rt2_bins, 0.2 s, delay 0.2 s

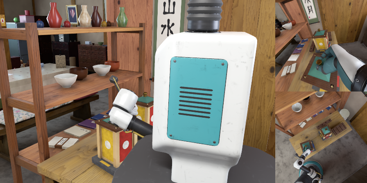R 357 -426 253, 69 -31 -65, -41 -91 0, 10, tips 17 28 125, 16 60 126, 6 45 63, -10 42 56, -22 42 51. Base. Camera -52 510 640, 31 -91 -27, -95 -33 1

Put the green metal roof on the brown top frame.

0 128 128 129 128 128 128 221 128 121 129 127 135 129 128 128 128 128 128 128 128 128 128 128 128 128
